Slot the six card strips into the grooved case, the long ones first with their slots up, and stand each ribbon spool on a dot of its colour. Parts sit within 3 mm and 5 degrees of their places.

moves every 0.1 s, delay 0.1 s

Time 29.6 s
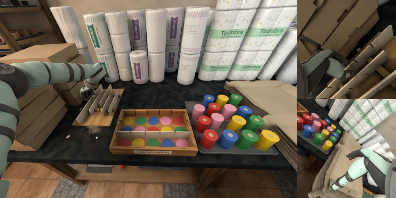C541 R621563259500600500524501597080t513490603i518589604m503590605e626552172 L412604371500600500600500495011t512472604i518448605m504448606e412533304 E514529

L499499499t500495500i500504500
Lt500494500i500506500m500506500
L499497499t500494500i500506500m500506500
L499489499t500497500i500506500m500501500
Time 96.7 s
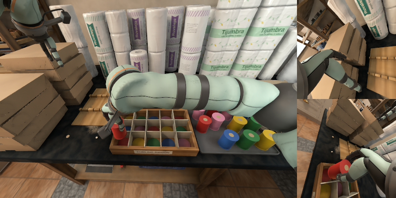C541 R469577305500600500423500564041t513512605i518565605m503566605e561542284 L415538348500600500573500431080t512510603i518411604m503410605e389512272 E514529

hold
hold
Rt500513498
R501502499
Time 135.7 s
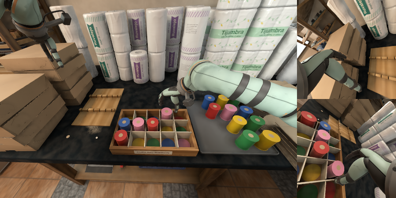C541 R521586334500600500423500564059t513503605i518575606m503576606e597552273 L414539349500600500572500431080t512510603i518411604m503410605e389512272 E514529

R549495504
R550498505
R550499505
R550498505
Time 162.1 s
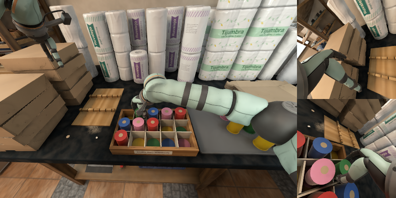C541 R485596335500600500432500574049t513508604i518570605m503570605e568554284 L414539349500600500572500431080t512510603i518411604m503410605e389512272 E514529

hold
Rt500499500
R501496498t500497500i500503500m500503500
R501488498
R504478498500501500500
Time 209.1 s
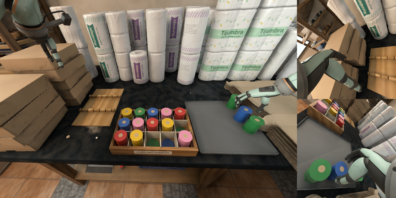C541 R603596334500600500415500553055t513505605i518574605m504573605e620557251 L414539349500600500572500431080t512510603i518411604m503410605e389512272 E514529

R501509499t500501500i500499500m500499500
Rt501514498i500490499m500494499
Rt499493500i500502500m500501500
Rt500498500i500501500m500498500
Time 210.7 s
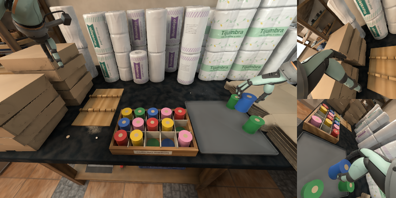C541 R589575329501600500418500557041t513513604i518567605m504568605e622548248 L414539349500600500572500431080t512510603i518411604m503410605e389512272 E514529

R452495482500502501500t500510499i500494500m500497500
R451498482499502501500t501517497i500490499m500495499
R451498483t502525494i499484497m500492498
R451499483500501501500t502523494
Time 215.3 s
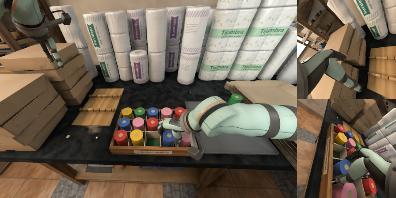C541 R514596303501600501423500564054t513506605i518573605m503573605e604551269 L414539349500600500572500431080t512510603i518411604m503410605e389512272 E514529

R501482499500501500500
R504477499500503500500
R508476499500505500500
R521481502500508500500
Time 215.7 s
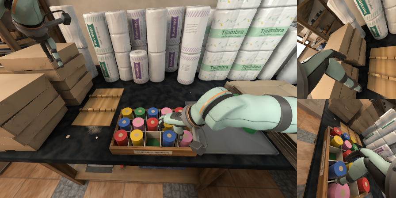C541 R515589303501600501425500567059t513504605i518576605m503576605e604546268 L414539349500600500572500431080t512510603i518411604m503410605e389512272 E514529

R535487505500511500500
R546493507500512500500
R551497508500512500500
R552499508500512500500
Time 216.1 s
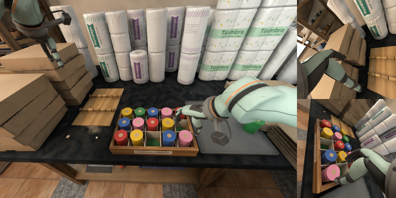C541 R532584306501600501437500578059t513504605i518576605m503576605e613541259 L414539349500600500572500431080t512510603i518411604m503410605e389512272 E514529

R552499508500512500500
R552499508500512500500
R552499508500512500500
R551499508500512500500
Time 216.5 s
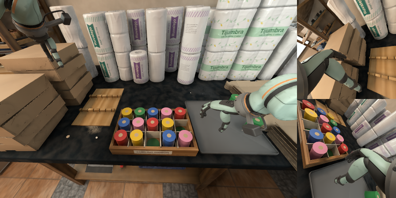C541 R555584310500600501453499588059t513504605i518576605m503576605e623541245 L414539349500600500572500431080t512510603i518411604m503410605e389512272 E514529

R551498509500512499500
R551498509500512499500
R551499508500512500500
R551499508500513500500
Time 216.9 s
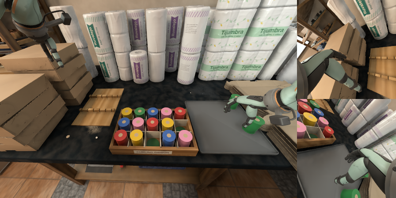C541 R581584315500600500472500596059t513504605i518576605m503576605e628540231 L414539349500600500572500431080t512510603i518411604m503410605e389512272 E514529

R550499508500513499500
R545502507500512499500
R538506506500510500500
R526511504e502503499
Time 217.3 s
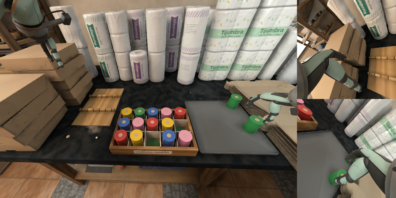C541 R599585319500600500488500599059t513504605i518576605m503576605e629540227 L414539349500600500572500431080t512510603i518411604m503410605e389512273 E514529

R515513502e500502501
R506508500
hold
hold
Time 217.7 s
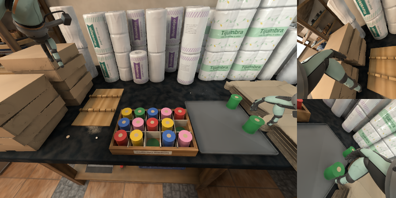C541 R605590320500600500491500600059t513504605i518576605m503576605e630541226 L414539349500600500572500431080t512510603i518411604m503410605e389512273 E514529

hold
R500498499
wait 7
R499507499
R499515499t500501500i500497500m500497500
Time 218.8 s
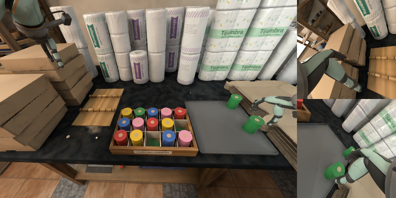C541 R605591320500600500491500600059t513504605i518576605m503576605e630541226 L414539349500600500572500431080t512510603i518411604m503410605e389512273 E514529

R499517500500501500500t500503500m500499500
R499515500t501516499i499489500m500494499
R499508499t500502500i500498500m500497500
Rt501512499i500491499m500494499
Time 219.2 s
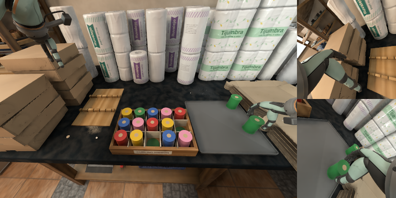C541 R605598320500600500492500600046t513511605i518569605m503572605e630544227 L414539349500600500572500431080t512510603i518411604m503410605e389512272 E514529

Rt500494500i500503500m500500501
Rt500498500i500501500m500498500
Rt499500500i500499500
Rt501518497i500488499m500494499
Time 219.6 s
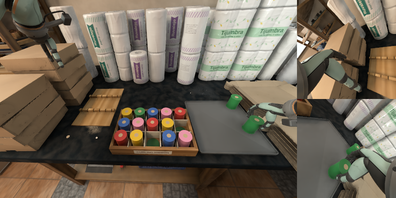C541 R605598320500600500492500600048t513509605i518570605m503570605e630544227 L414539349500600500572500431080t512510603i518411604m503410605e389512273 E514529

Rt502533491i499478496m500490498
Rt504540485i499472493m500487497
Rt504536487i499474493
R500497499t504532489i499475494
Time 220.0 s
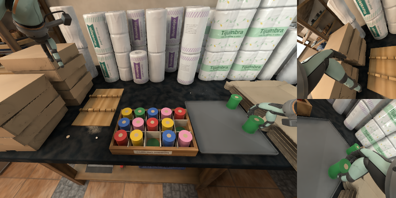C541 R605598320500600500492500600039t512515604i518567605m503567605e630544227 L414539349500600500572500431080t512510603i518411604m503410605e389512273 E514529

R500489499500499500500t503526493i499480496m501491498
R499478499500498500500t502518496i500485498m501494499
R494465498500496500500t501513498i500488499m501495500
R488456497500494500500t500510499i500491499m501497500
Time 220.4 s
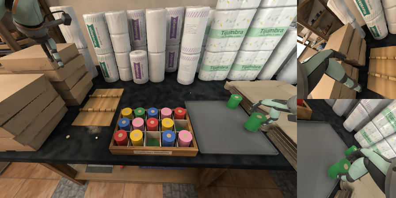C541 R604590320500600500488500599040t513514604i518567605m503567605e630541226 L414539349500600500572500431080t512510603i518411604m503410605e389512272 E514529

R477457496500492500500t500507499i499493499
R465466494500491500500t500506499i499495499m500499499
R457478493500490500500
R451489492500490500500t501511498i500492499m500498499
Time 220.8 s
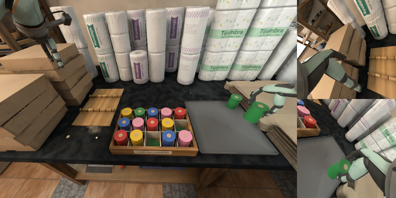C541 R590575318500600500475500597042t512512604i518567605m503567605e628537229 L414539349500600500572500431080t512510603i518411604m503410605e389512273 E514529

R449495492500490500500t502518497i500488498m500495499
R449498492500491500500t502527494i500482497m500492499
R449499492500492501500t503529492i499480496m500491498e491498524
R448498491500492501500t502527493
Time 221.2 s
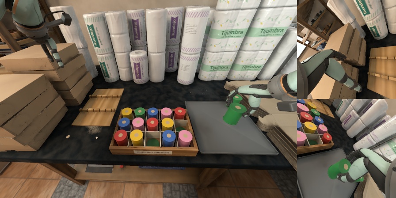C541 R567574314501600500462500592040t512514604i518567605m503566605e625536238 L414539349500600500572500431080t512510603i518411604m503410605e389512272 E514529

R448498491500492501500t502523494i499483497m500493498
R449498492500493501500t502520496i499486498m501494499
R449499491500493500500t502515497i499489498m501496499
R449499491500492500500t501512498i499491499m501497500
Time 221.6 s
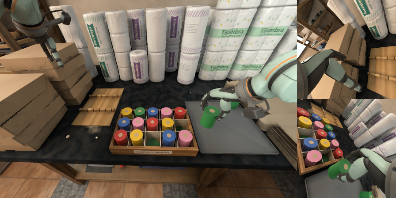C541 R546574311500600500453500588040t512514604i518567605m503566605e620535247 L414539349500600500572500431080t512510603i518411604m503410605e389512272 E514529

R449498492500492501500t501509499i500493499m500498500
R449498492500492501500t501508499
R449499491500492500500t501511498i500491499m500497499
R450499491500492500500t501517497i499488498m500495499
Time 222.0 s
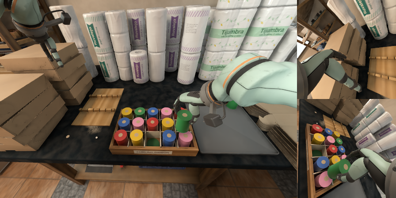C541 R520574307501600500441501581041t513513604i518567605m503567605e605533265 L414539349500600500572500431080t512510603i518411604m503410605e389512272 E514529

R452499492501492501500t501521496i499486498m500494499
R457501492501492501500t502523495i499484497
R468505493500494501500
R480507496t502521496i499485498
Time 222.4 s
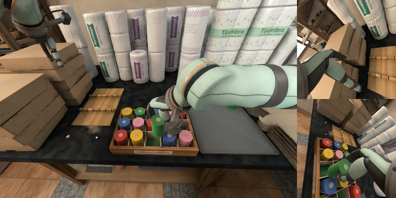C541 R502576305501600500432501574040t513513604i518567605m503566605e591533274 L414539349500600500572500431080t512510603i518411604m503410605e389512272 E514529

R492504497t502520496
R499500498t502518497i499487498
Rt501515497i500489498m501496499
Rt501513498i500490499
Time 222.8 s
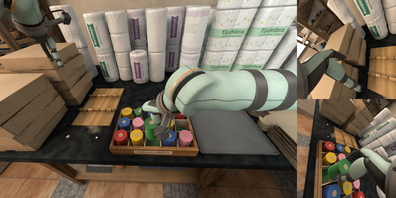C541 R499577304500600500432500574040t513513604i518567605m503566605e589534276 L414539349500600500572500431080t512510603i518411604m503410605e389512272 E514529

Rt501512498i500491499m500497499
Ri499491499
Rt501513498i499490499
Rt501516497i499488498m500496499
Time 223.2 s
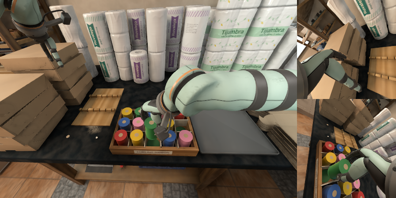C541 R499577304500600500432500574041t513513604i518567605m503567605e589534276 L414539349500600500572500431080t512510603i518411604m503410605e389512272 E514529

R501502499t502518497i499486498m501495499
R502510499
R502520499
R501529499t501518497
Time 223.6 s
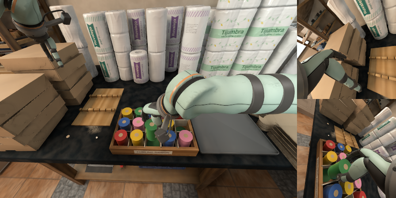C541 R499581305500600500432500574041t513513604i518567605m504566605e589535276 L414539349500600500572500431080t512510603i518411604m503410605e389512272 E514529

R501530499
R501523499
R501517498t501517497i500488498
R500512498
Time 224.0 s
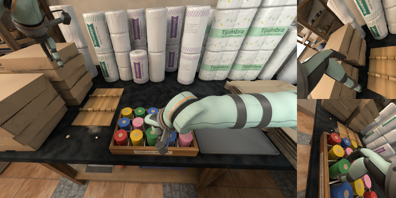C541 R500594304500600500432500574041t512513604i518567605m504566605e589545277 L414539349500600500572500431080t512510603i518411604m503410605e389512272 E514529

R500506499t501508499i500494499m500498499
R501502499t501500500i499500500m499500500
Rt500499500i499501500m500501500
Rt500499500i500502500m500502500
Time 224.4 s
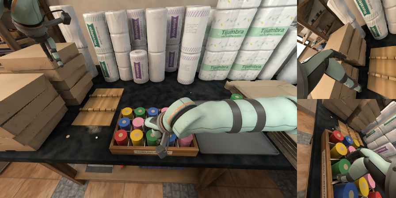C541 R499596305500600500432500574043t513511604i518568605m503567605e589547278 L414539349500600500572500431080t512510603i518411604m503410605e389512272 E514529

Rt500498500i500502500m501503500
Rt500498500i500503500m500503500
Rt500495500i500504500m500504500
Ri500503500
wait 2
R501494498t500497500i500503500m500503500
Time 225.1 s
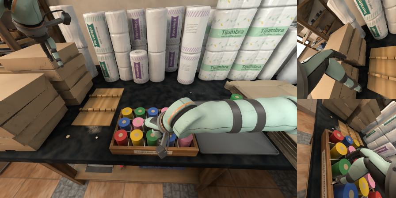C541 R499596305500600500432500574054t513506605i518573605m503572605e589547278 L414539349500600500572500431080t512510603i518411604m503410605e389512272 E514529

R501486499t500497500
R502479500500501500500
R504475500500503500500
R514478505500506500500
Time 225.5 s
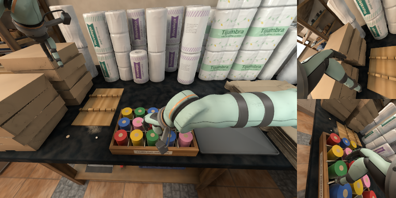C541 R500590305500600500433500574059t512504605i518575605m503575605e589543277 L414539349500600500572500431080t512510603i518411604m503410605e389512272 E514529

R528484512500509500500
R539490517500510500500
R546495520501510500500
R548498521501510500500
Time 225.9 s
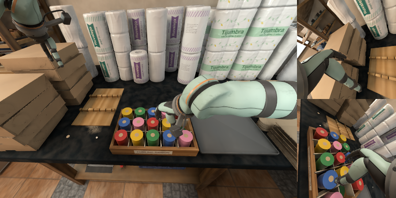C541 R513584311500600500444500583059t512503605i518575605m503575605e597538272 L414539349500600500572500431080t512510603i518411604m503410605e389512272 E514529

R548498521500509500500
R547498521500509500500
R547499522500510499500
R548499522500510499500
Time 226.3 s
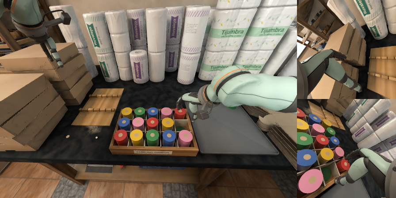C541 R537584323500600500458500591059t512503605i518575605m503575605e610540262 L414539349500600500572500431080t512510603i518411604m503410605e389512272 E514529

R548498521500509500500
R548499521500509500500
R548499522501510499500
R547498521501510499500
